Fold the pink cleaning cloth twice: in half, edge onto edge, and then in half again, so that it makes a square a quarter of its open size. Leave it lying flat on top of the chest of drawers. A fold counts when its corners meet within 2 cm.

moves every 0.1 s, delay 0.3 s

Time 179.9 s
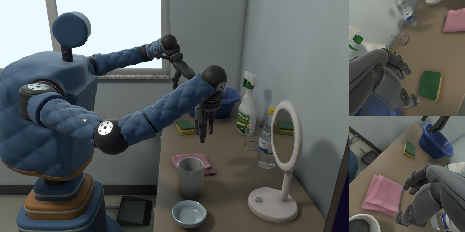C522 R524600445500600490503510599050t517514623i527580625m506580625r484580621e462582406 L512594539490599507414488549047t517485624i526422624m506421624r485422621e465563617

done
